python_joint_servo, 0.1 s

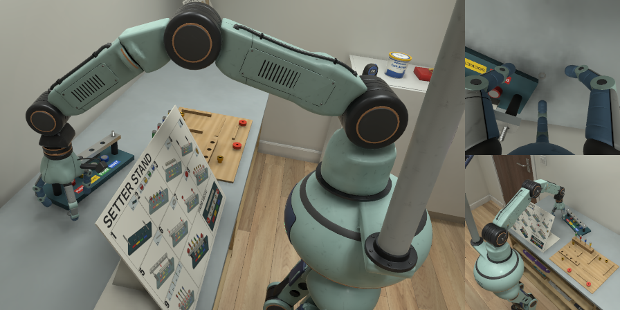R joints -9 62 63 -2 51 -63, 632 99 38, 0 -2 -100, 29 96 -2, 88, tips 0 -57 146, 42 24 147, -43 25 147. Torso joints 317. Base. Camera 172 728 688, 10 -83 -56, -98 -18 10
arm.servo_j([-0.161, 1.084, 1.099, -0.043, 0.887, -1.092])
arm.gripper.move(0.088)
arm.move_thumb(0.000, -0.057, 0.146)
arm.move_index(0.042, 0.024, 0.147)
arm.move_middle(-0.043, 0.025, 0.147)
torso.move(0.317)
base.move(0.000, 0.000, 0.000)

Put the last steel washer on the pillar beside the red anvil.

arm.servo_j([-0.154, 1.102, 1.078, -0.020, 0.899, -1.077])
arm.gripper.move(0.069)
arm.move_thumb(0.000, -0.049, 0.147)
arm.move_index(0.032, 0.018, 0.138)
arm.move_middle(-0.033, 0.019, 0.139)
